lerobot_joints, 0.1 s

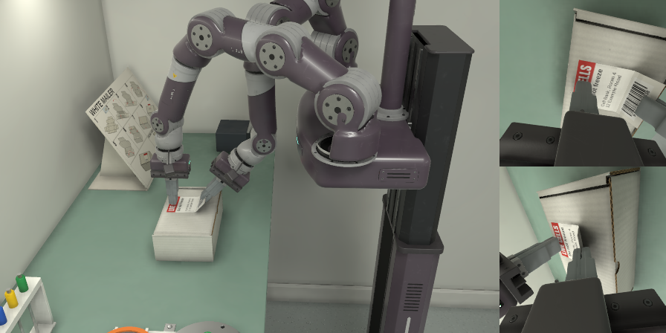R joints -46 27 69 87 42 -45 94, 385 -8 960, 68 2 -73, -73 0 -68, 0. L joints -26 60 12 82 -3 25 -61, 474 -4 952, 3 1 -100, -100 -2 -3, 0. Torso joints 882. Base. Camera 178 1079 1650, 7 -87 -48, -100 -7 -2
{"right_j1.pos": -45.8, "right_j2.pos": 26.8, "right_j3.pos": 69.0, "right_j4.pos": 87.2, "right_j5.pos": 42.2, "right_j6.pos": -45.2, "right_j7.pos": 93.9, "right_grip.pos": 0, "left_j1.pos": -25.6, "left_j2.pos": 59.9, "left_j3.pos": 11.6, "left_j4.pos": 82.1, "left_j5.pos": -2.5, "left_j6.pos": 25.2, "left_j7.pos": -61.2, "left_grip.pos": 0, "t1.pos": 882.3, "forward.pos": 0.0, "left.pos": 0.0, "turn_left.pos": 0.0}

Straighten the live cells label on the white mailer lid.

{"right_j1.pos": -46.0, "right_j2.pos": 26.8, "right_j3.pos": 68.8, "right_j4.pos": 87.2, "right_j5.pos": 42.4, "right_j6.pos": -45.1, "right_j7.pos": 93.8, "right_grip.pos": 17, "left_j1.pos": -25.5, "left_j2.pos": 61.1, "left_j3.pos": 11.9, "left_j4.pos": 81.3, "left_j5.pos": -2.4, "left_j6.pos": 24.3, "left_j7.pos": -61.3, "left_grip.pos": 0, "t1.pos": 882.3, "forward.pos": 0.0, "left.pos": 0.0, "turn_left.pos": 0.0}
